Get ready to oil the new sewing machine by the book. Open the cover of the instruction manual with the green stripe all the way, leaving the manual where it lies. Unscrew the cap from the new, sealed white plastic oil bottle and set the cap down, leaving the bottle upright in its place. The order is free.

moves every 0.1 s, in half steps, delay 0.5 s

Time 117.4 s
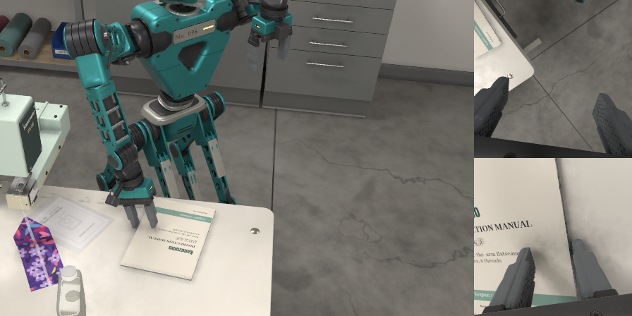C538 R460785532525596487406527519043e426663555 L533690589500600500575500566094e559648657

R504474499502500498500
R506470499
R508464499502498500500
R510460496
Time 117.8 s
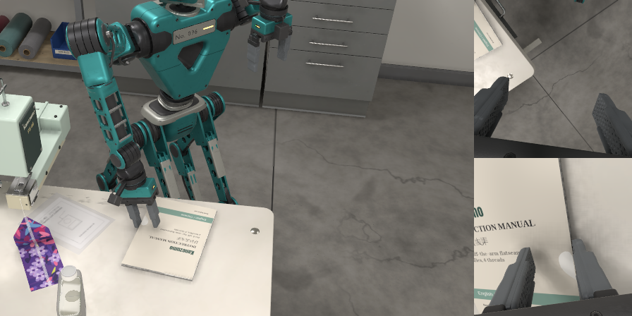C538 R461784532525596487406527520043e427662555 L533690589500600500575500566094e559648657

R514454496502498500500
R520450497504500499500
R526444496504500499500e464490516
R531442493504498499497e457500511
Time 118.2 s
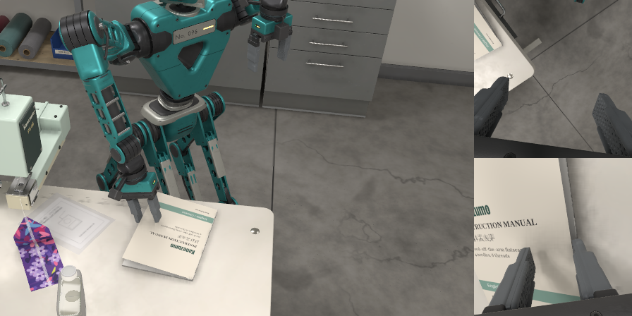C538 R462778532526596488406528520043e423659558 L533690589500600500575500566094e559648657

R539442492504498497500e464508506
R549444490503500495493e480508501
R559448487503500491500
R571452485502498490495
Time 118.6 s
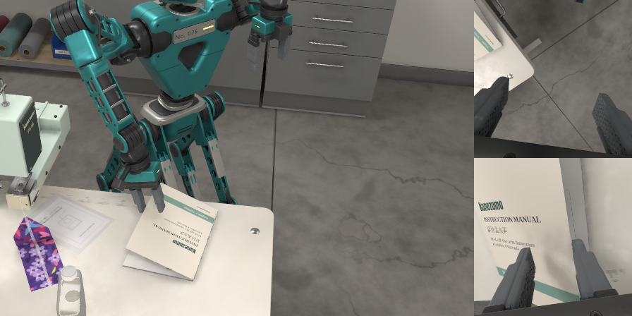C538 R465768531526596490406527520043e418654562 L533690589500600500575500566094e559648657

R581462485502498488500
R589472484502498486497
R592484481501498484500e536528472
R594492481503498481520e537540466
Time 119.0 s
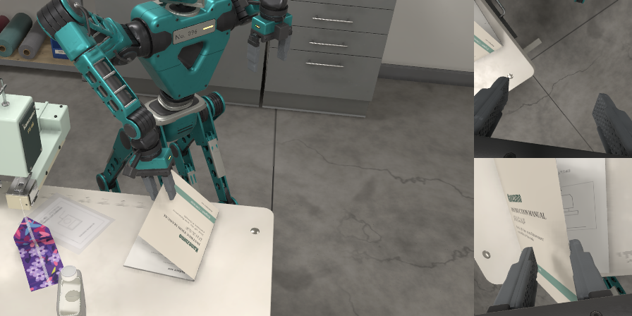C538 R474755530527596492406528520036e411655564 L533690589500600500575500566094e559648657

R592506482503498481500e543544467
R588520482501498482535
R578534484501496484500
R567542486502496488500
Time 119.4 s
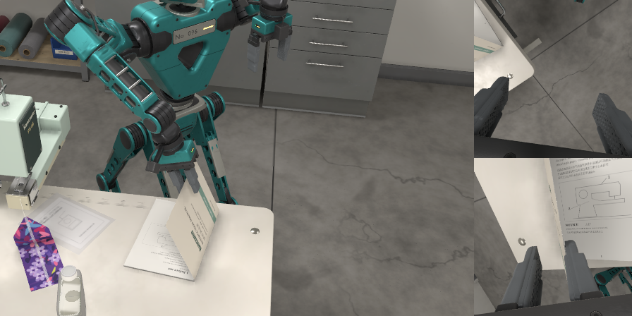C538 R491746526536593494409536519028e417656560 L533690589500600500575500566094e559648657

R553536488501498492500
R539520492501500494500
R524488496
R510464498
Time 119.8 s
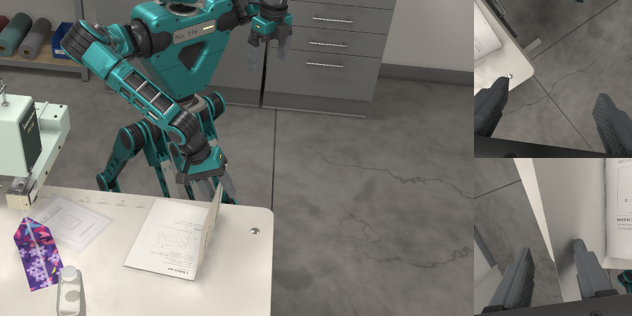C538 R512747522548588497414547518049e427665553 L533690589500600500575500566094e559648657

R504456499
R500464500
R500480500
R500494500
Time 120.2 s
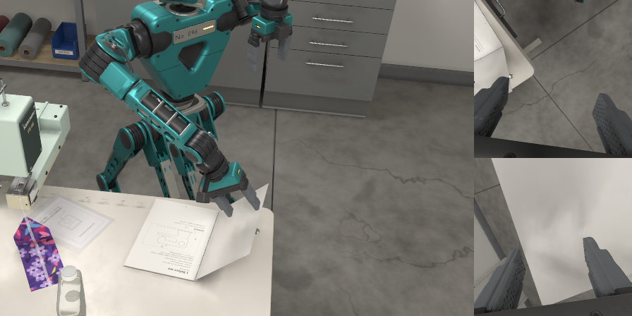C538 R524754519554584500417553518066e436674550 L534690589500600500575500566094e559648657

hold
hold
R485496492499502504500
R467490481495504509497
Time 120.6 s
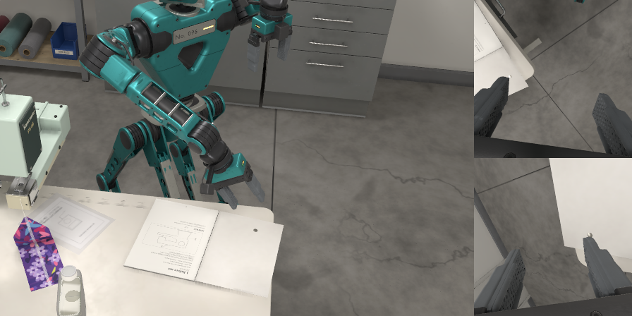C538 R525746519554584499417553518066e436670551 L533690589500600500575500566094e559648657

R444484468494506513500
R424482457493510517500e469476511
R411480449489512522500e466474513
R405480448488512524500e466478513
R403482446488514524500e465484511
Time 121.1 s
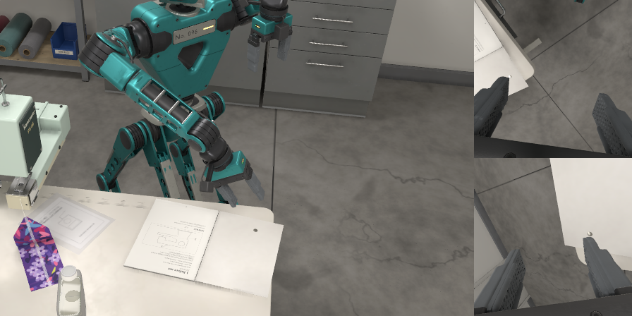C538 R524745518553585499417552518066e435669551 L533690589500600500575500566094e559648657

R400482445490514524497e463494508
R400482443489514522500e467496507
R400484443487514522500e475492510
R402484444486512525500e481488511
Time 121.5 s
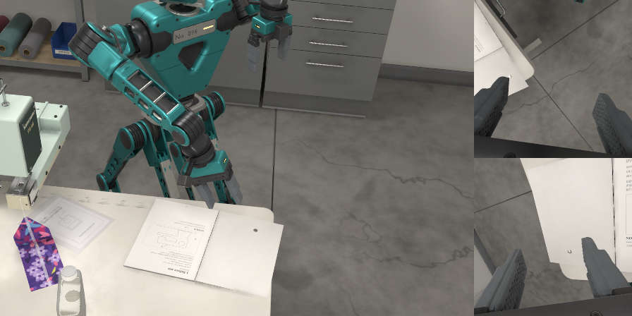C538 R508741510541590490412543521063e429664554 L533690589500600500575500566094e559648657

R402482444488512524500
R400484445487514522500
R400486445485514523497
R402486444485514523500
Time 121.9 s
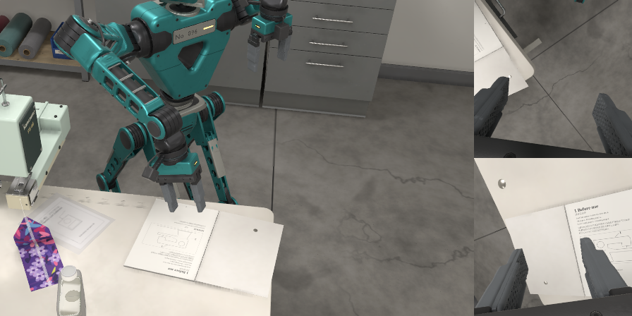C538 R486736498524595479408529527060e421662556 L533690589500600500575500566094e559648657

R404488444487514522500
R408494446487512520500
R415498451487510520500
R438502463490508516500
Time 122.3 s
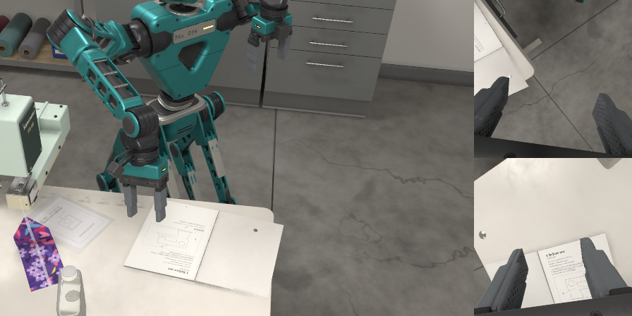C538 R464733486505595468407516534060e417660558 L533690589500600500575500566094e559648657

R462502476493506509500
R482502489
R495502497
hold
